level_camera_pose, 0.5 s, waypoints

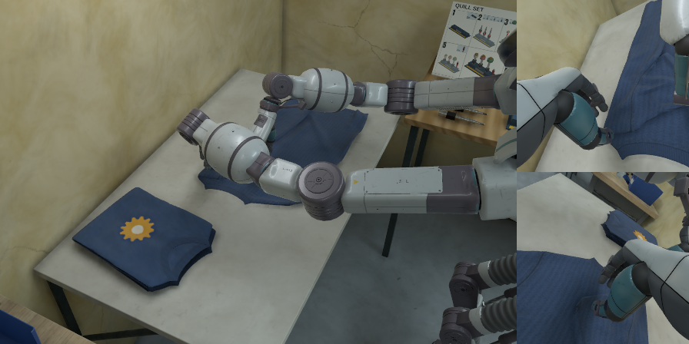R -2 1110 1328, -1 100 -1, -59 -1 -80, 36, tips 22 31 153, 30 86 155, 6 88 154. L -179 1107 1327, 0 100 0, 9 1 -100, 35, tips 21 -30 153, 30 -86 155, 6 -86 155. Base. Camera 1989, -1 66 75, 100 1 0
R500777582499600499441499420036t500500500i500500500m500500500 L455777582500600500509501400035t500500500i500500500m500500500 B500500500

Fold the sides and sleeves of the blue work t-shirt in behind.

R523759619499600500417500444035m500499500 L480759558499600500515500401035t500499500
